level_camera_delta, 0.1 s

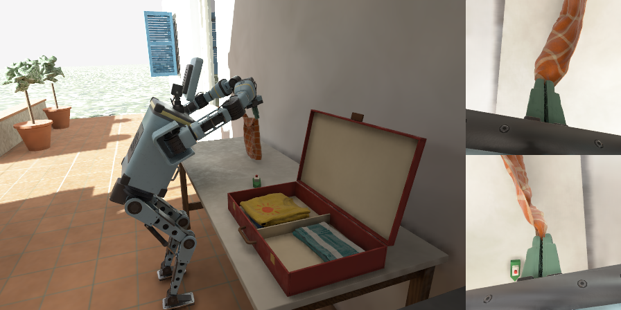R 138 351 1816, 26 96 8, 91 -27 31, 2. L 63 353 2035, 25 96 9, -91 26 -32, 2. Base. Camera 1480, -1 31 95, 100 3 0

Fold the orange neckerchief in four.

R500500499500500500499 L500500499500500500498 B498521500
